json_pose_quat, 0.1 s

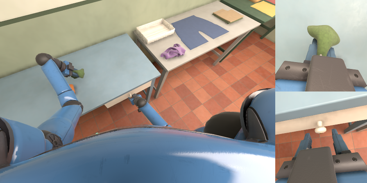R 460 6 736, 58 28 -76, 43 -90 0, 56. L 596 403 946, 23 -30 -93, -97 -7 -22, 22. Base. Camera 91 -6 1581, 44 -4 -90, -9 -100 0
{"right": {"position": [0.460, 0.006, 0.736], "rotation": [0.076, -0.917, -0.205, -0.334], "gripper": 0.056}, "left": {"position": [0.596, 0.403, 0.946], "rotation": [0.028, 0.707, -0.681, 0.189], "gripper": 0.022}, "base": [0.000, 0.000, 0.000]}

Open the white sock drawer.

{"right": {"position": [0.480, 0.017, 0.710]}, "left": {"position": [0.597, 0.403, 0.946], "rotation": [0.028, 0.705, -0.683, 0.189], "gripper": 0.013}}
